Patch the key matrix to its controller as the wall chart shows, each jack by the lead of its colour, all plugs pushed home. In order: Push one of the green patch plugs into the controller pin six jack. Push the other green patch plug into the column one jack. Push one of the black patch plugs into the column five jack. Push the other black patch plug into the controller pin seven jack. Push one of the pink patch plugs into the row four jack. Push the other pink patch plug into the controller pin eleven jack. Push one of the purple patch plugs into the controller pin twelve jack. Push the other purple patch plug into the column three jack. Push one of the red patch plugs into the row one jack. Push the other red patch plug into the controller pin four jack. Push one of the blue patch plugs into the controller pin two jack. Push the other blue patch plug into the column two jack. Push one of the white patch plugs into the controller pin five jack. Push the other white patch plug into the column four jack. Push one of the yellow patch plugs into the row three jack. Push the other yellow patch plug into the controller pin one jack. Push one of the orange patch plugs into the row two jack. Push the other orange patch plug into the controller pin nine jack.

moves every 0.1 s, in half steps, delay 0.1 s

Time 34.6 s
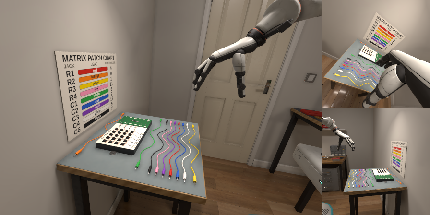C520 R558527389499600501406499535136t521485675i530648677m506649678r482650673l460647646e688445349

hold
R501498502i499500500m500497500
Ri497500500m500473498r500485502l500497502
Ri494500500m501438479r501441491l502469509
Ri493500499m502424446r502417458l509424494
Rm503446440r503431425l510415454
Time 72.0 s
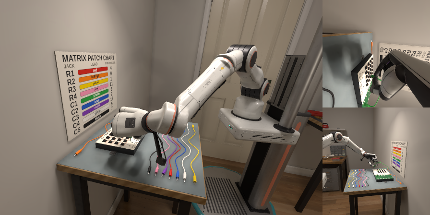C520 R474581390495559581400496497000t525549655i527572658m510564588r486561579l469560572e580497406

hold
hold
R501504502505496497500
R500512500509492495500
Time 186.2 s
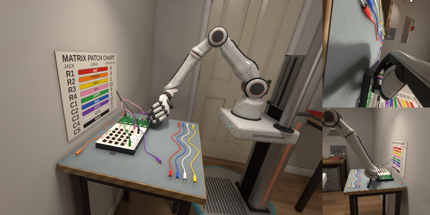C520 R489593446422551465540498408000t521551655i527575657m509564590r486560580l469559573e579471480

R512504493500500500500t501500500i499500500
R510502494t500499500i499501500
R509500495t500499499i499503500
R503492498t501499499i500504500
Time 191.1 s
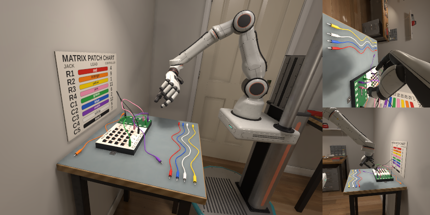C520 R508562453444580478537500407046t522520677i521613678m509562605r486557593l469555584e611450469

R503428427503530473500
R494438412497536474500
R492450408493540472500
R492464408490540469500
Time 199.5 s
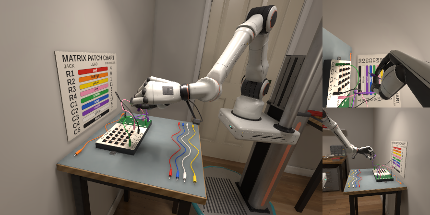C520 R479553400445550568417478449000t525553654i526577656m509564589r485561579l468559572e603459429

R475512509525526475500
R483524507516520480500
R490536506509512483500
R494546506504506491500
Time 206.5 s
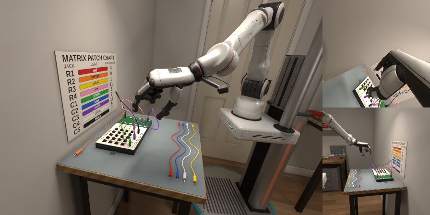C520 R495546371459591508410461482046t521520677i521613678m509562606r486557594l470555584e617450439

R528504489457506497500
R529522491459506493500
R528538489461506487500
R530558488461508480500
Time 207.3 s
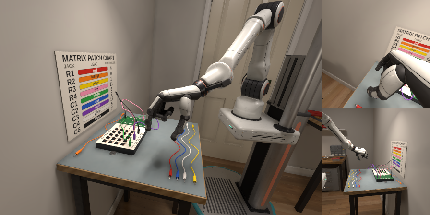C520 R507566362477589461403480512046t521520677i521613678m509562606r486557594l470555584e613452438

R519600494482510476500
R514590497488508482500
R508572498493506488500
R504550500
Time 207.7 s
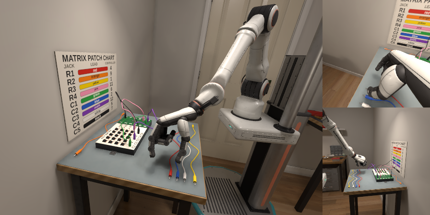C520 R511588359489587452402498519046t521520677i521613678m509562606r486557594l470555584e603458430

R503528501
R504510503500500500500
hold
hold
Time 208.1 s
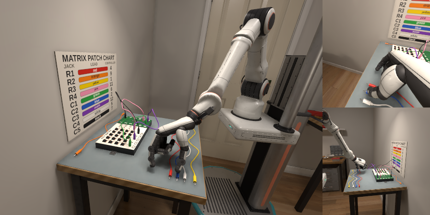C520 R512593359490587451402500520046t521520677i521613678m509562606r486557594l470555584e601460429

hold
R494500501500498500500
R488502502500496500500
R486508503500494500500
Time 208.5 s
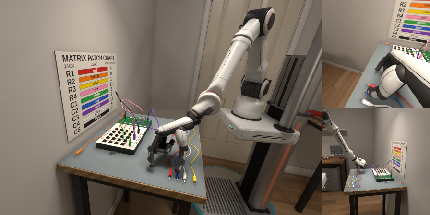C520 R510594359491587451402500519046t521520677i521613678m509562606r486557594l470555584e600460429

R486512503500494500500
R486514503498496501500
R486514503
R480508505
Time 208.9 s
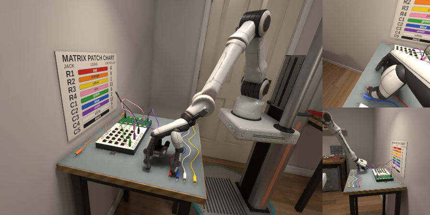C520 R507597359493587450401500515048t522518677i521613678m509562606r486557594l470555584e596463428

R472504507
R463504507t498503500
R463504507t497504500
R464504509
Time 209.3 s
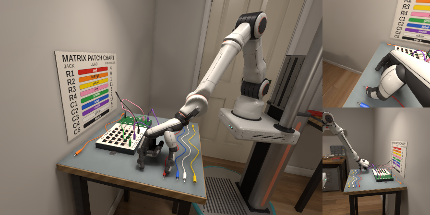C520 R499597360493586450401501515048t524517677i522612678m509562606r486557594l470555584e593465428

R470502508t496505500
R484496504t496505500
R503490501501502502500t496505500
R526488497501508502500t497504500
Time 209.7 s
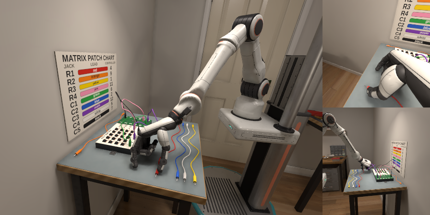C520 R497596361493587451401501517044t520522677i522613678m509562606r486557594l470555584e591466429

R544488493501510502500t499501500
R544492493501510502500t501498500
R534496495501508502500
R518500499t502498500
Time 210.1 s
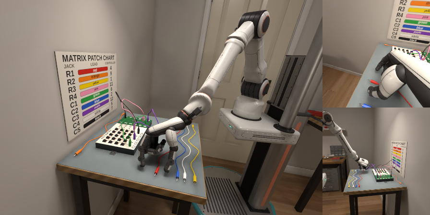C520 R504595360488587452403500523045t520521677i522613678m509562606r486557594l470555584e597463427

Rt501499500
R502498503
hold
Rt501501499i500498495
R503502501500502500500t500505492i500492485
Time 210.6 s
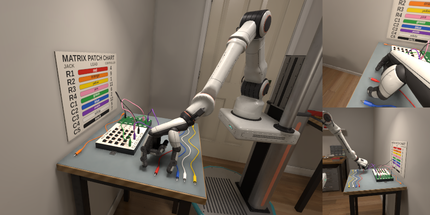C520 R505595359488587452403500523045t521520676i522612677m509562606r486557594l470555584e597462427

R503508501t501510483i501489479
R503512501500504500500t501507483i502490484
R503514501500506500500t500502491i502490493
R504514500498506501500t501505493i501490499
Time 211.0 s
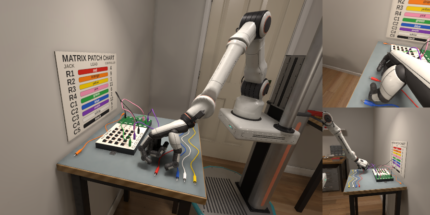C520 R505598359487587452404500526028t523530659i524597656m509562606r486557594l470555584e596464426

R504514500498504501500t501511496i501490501
R503516501500504500500i501495500
R501516502t501508499i500496500
R501512502t501502499
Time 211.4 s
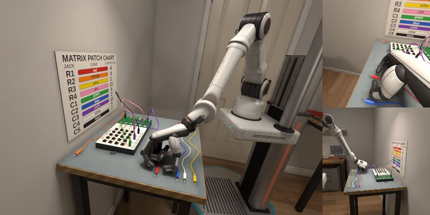C520 R505602359486587452404500529013t524541655i525589657m509562605r486557594l470555584e595466423

R501506502t501501500i500498500
R502504503t500502500
Rt500504500
Rt500501499i500498499
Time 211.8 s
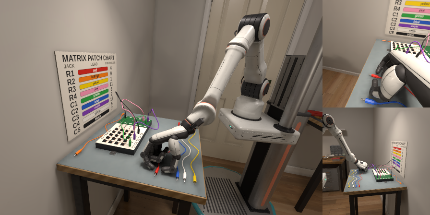C520 R505603359485587452404500529009t524544655i525587657m509562605r486557594l470555584e594467423

Rt501504498i501495498m500500497r500500497l500500498
R503498501t501507497i502490496m500499495r500500496l501500496
Rt502514494i503485493r500500496
Rt502521491i504480489m500500495r500500496l501501496
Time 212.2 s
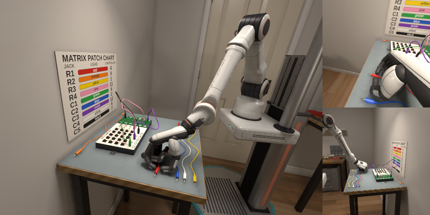C520 R505603359486587452404500529000t526551652i527578653m509561600r486557590l470556580e594467423

R501498502t499497503i499503503m500501505r500500503l500500504
Rt500506498i501496499m500501503r500501502l500500502
Rt501514493i502487493m500501499r500501498l500501499
Rt502517491i503484490m500500495r500500496l501501496
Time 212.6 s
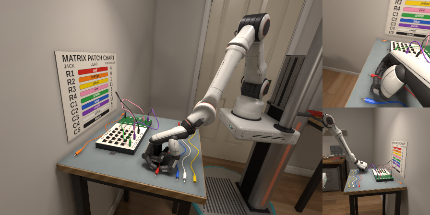C520 R505603359486587452404500529000t525552653i526578654m509562600r486558589l470557580e594467423

Rt501513494i502487493m500500495r500500496l501501496
Rt502515493i503485493m500500496r500501496l501501497
R501494502t501516493m500500496r500501496l500501497
R501490502t501518491i503483491m500500496r499501496l500501497
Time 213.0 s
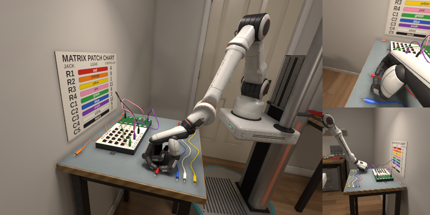C520 R505602359486587452404500529000t525553653i529578656m509562595r486558585l470558576e595466423

R501478502t502519491i502482490m500500496r499501496l500501497
R503468501t503519490i501480488m500501496r499501496l500501497
R503466501t504520490i502480488m500501497r500501497
R503472501m500502498r500502498
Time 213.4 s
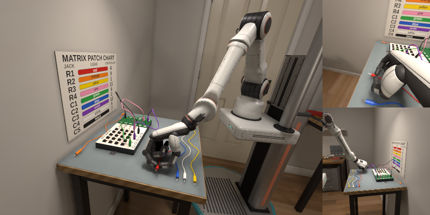C520 R505597359485587452404500529000t524553654i527577656m509563590r486559580l469559573e597464425

R501482502t504521489i503480487
R501494502i504480487m500501499
Rt504522488i504479486
hold
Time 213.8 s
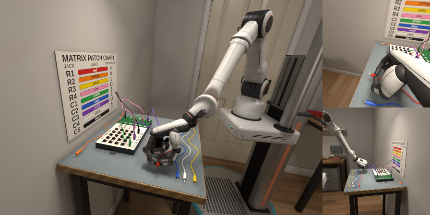C520 R505595359486587452404500529000t524553654i527577656m509564589r486560580l469559573e598463426

Ri504478485
Rt504523488
hold
R498490508502498503500
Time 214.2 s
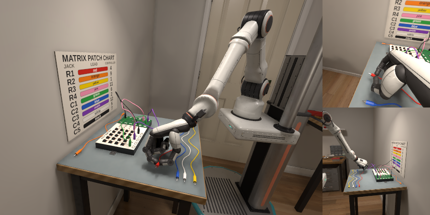C520 R505595359486587452404500529000t524553654i526577656m509564589r486560580l469559573e598463426

R493480516507498508500
R484462525515498515500
R476448534522496520500
R467438544532496524500
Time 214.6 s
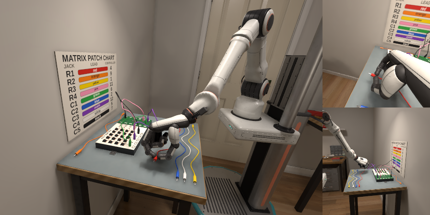C520 R500587366476590464404485525000t524554654i526577657m509564589r486560580l469559573e601460429

R462432551538498527500
R461432554541498525500
R460436555544500521500
R459442553546504518500
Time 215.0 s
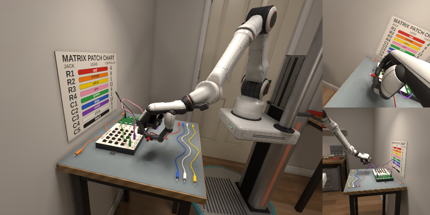C520 R491574378462592489408464517000t524554654i526577657m509564589r486560580l469559573e605457432

R459448550546506513500
R459454550547508510500
R458458551547510506500
R457462549547512501500
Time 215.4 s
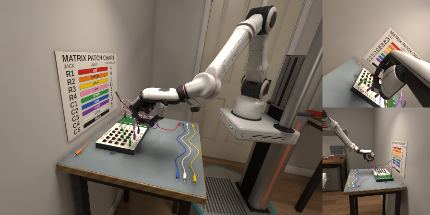C520 R482564391456587522412454508000t524554654i526577657m509564589r486560580l469559573e603458430

R455466550545514498500
R454470553544516493500t505522487
R452474554546518488500
R451478555546520484500
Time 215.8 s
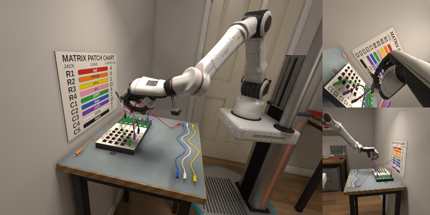C520 R471556406469575559409460503000t525553654i526577656m509564589r486560580l469559573e595465426

R448482559543522478500
R446490560538522474500
R447494562536522471500
R450502558529518470500
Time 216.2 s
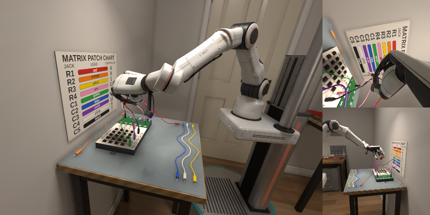C520 R461554420496559581403479511000t525553654i526577656m509564589r486560580l469559573e580481421

R454508553521516472500
R463516548515514478500
R470530537511510482500
R479540528507506487500
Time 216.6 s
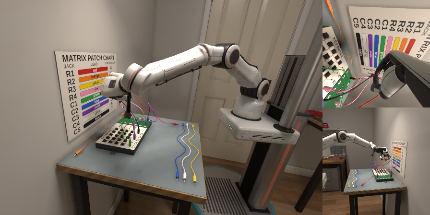C520 R454559429515549586402495519000t525553654i526577656m509564589r486560580l469559573e568501419

R492550514
R498554505
R501556502501498502500
R503556501
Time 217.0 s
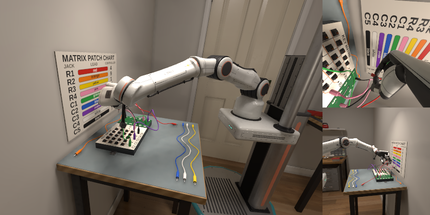C520 R453569430516548586402497520000t525553654i526577656m509564589r486560580l469559573e564510419

R503556501
R503552501t504524487i505477485
R502548503
R502538503
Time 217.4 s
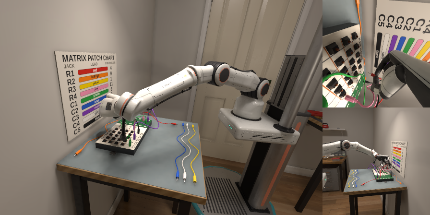C520 R453583430515548586402497519000t524554654i526577657m509564589r486560580l469559573e563517418

R502524503
R503514501
hold
hold
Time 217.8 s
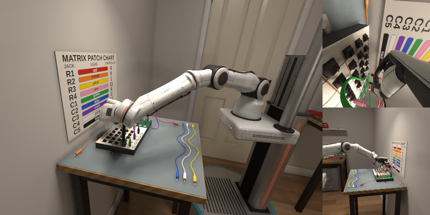C520 R453586430515548586402496519000t524554654i526577657m509564589r486560580l469559573e563519418

hold
hold
R502500508499500498500
R502502512500500496500
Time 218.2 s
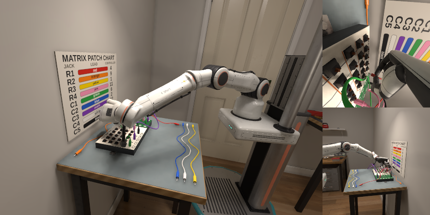C520 R453586431516548586402497519000t524554654i526577657m509564589r486560580l469559573e563519418

R502506512500500496500
R504508507501500497500
R504506500
R506504494
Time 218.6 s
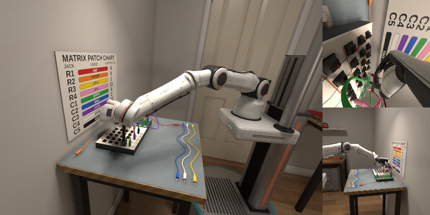C520 R453587432517547586402499519000t524554654i526577657m509564589r486560580l469559573e562520419

R507504492
R508504489
R506504490
R502500492
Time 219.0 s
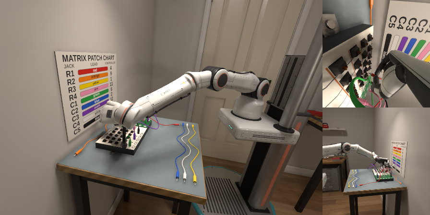C520 R454587430517547586402499520000t524554654i526577657m509564589r486560580l469559573e563521418

R501502493499500503500t504524486i505475484
R497502495
R498504497
R502508499
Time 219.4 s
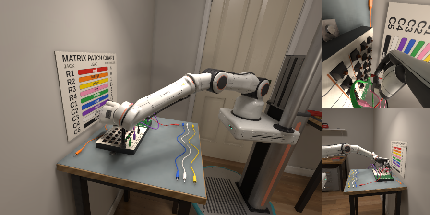C520 R453588429516547586402498520000t523553655i527576657m509564589r486560580l469559573e562524417

Rt505526485i505475483
hold
hold
R502506499
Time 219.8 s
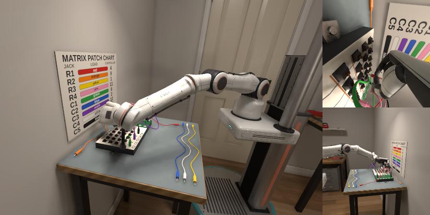C520 R453588429516548586402498520000t522554655i526577658m509564589r486560580l469559573e563524417

R502508499
R503510498
hold
R502508499
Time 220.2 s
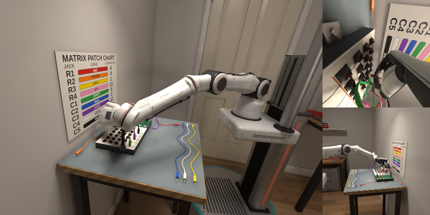C520 R453589429516547587402498520000t522554655i526577658m509564589r486560580l469559573e562525417

hold
hold
hold
R502500499
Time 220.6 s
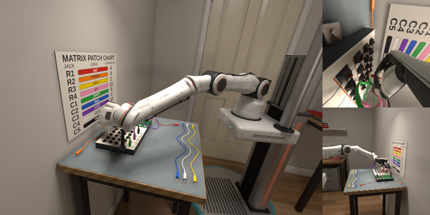C520 R453589428516547587402498520000t522554655i526577658m509564589r486560580l469559573e562526417

R502496499499500503500
hold
hold
R496496500
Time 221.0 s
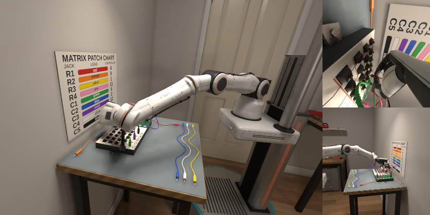C520 R453589428516548587402497520000t522554655i526577658m509564589r486560580l469559573e563525417

R494496501
R495496503
R497496502
hold
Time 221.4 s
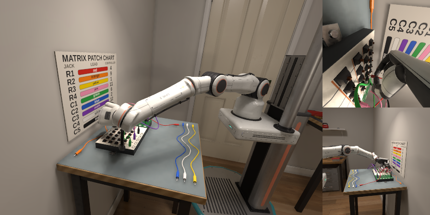C520 R452589428516547587402498519000t521553656i526576658m509564589r486560580l469559573e562527417

hold
R501496502
R507496501
R509496500
R511496499
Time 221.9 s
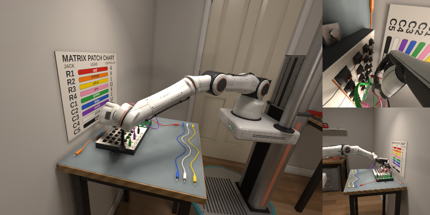C520 R453589428516548587402497519000t522553656i526576658m509564589r486560580l469559573e563524417

hold
hold
hold
R502500499
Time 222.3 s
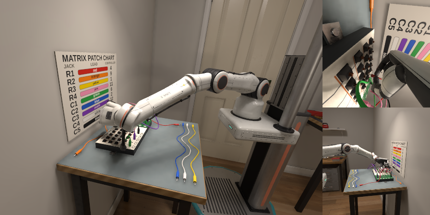C520 R453588428516548587402497520000t523553656i526576658m509564589r486560580l469559573e563523417

R500504500499500498500
R501510502
R502516503
R504522503499500498500
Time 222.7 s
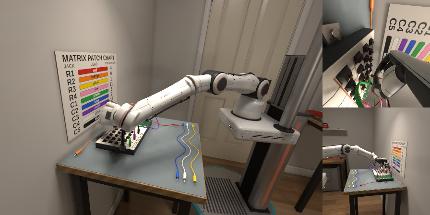C520 R453589428516548587402497520000t522553656i526577658m509564589r486560580l469559573e563525417

R506526503501500497500
R509532504
R509534504
R510536506500500496500
